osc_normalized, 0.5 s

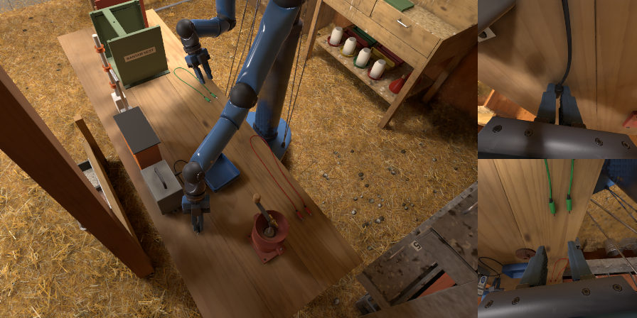R 293 6 135, -12 49 -87, -97 -24 -1, 36. L 632 556 17, 23 45 -87, -89 45 0, 12. Base. Camera 762 961 1102, -32 -45 -84, -85 53 4

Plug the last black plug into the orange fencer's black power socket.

[0.000, 0.000, 0.000, 0.000, 0.000, 0.000, 0.24, -0.024, -0.023, 0.203, 0.000, 0.000, -0.028, 0.99, 0.000, 0.000, 0.000]
